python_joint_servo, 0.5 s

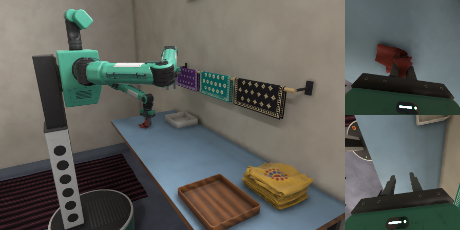R joints 89 49 -77 110 -86 101 -29, 545 -228 364, 1 1 -100, 100 1 1, 40. L joints 58 32 -89 99 61 -82 107, 503 120 18, -4 4 -100, 61 -79 -6, 17. Torso joints 738. Base. Camera -67 -1464 637, 42 85 -31, 89 -45 -3
right.servo_j([1.558, 0.852, -1.348, 1.921, -1.508, 1.759, -0.504])
right.gripper.move(0.040)
left.servo_j([1.004, 0.554, -1.551, 1.722, 1.068, -1.429, 1.868])
left.gripper.move(0.017)
torso.move(0.738)
base.move(0.000, 0.000, 0.000)

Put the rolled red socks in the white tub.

left.servo_j([1.002, 0.564, -1.551, 1.731, 1.067, -1.429, 1.869])
left.gripper.move(0.009)
